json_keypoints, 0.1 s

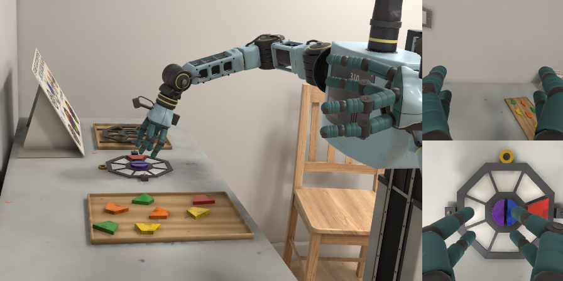R 480 -458 69, 35 0 -94, 2 -100 1, 45, tips 19 -31 131, 19 31 131, -19 32 131, -19 -32 131. L 371 424 427, 89 -46 -7, -41 -85 34, 112, tips 19 66 131, 19 -66 131, -19 -66 131, -19 66 131. Base. Camera 749 1158 585, -26 -92 -28, -97 25 7
{"right": {"points": [438.0, -457.8, 181.4, 479.7, -425.2, 68.9, 480.8, -490.6, 69.4], "thumb": [18.5, -30.7, 131.2], "index": [18.6, 30.8, 131.3], "middle": [-18.6, 31.8, 131.4], "ring": [-18.6, -31.9, 131.3]}, "left": {"points": [264.4, 478.6, 435.5, 344.0, 368.2, 449.4, 397.7, 479.8, 404.5], "thumb": [18.6, 66.1, 131.0], "index": [18.6, -66.1, 131.0], "middle": [-18.6, -66.1, 131.0], "ring": [-18.6, 66.2, 131.0]}, "base": [0.0, 0.0, 0.000]}

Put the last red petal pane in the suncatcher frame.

{"right": {"points": [417.1, -395.5, 186.3, 457.0, -361.3, 73.6, 459.2, -426.8, 73.5], "thumb": [18.5, -30.6, 131.2], "index": [18.6, 31.2, 131.3], "middle": [-18.6, 31.4, 131.3], "ring": [-18.6, -31.6, 131.3]}, "left": {"points": [264.3, 478.7, 435.4, 344.0, 368.3, 449.4, 397.7, 479.8, 404.5]}, "base": [-0.1, -0.1, 0.000]}
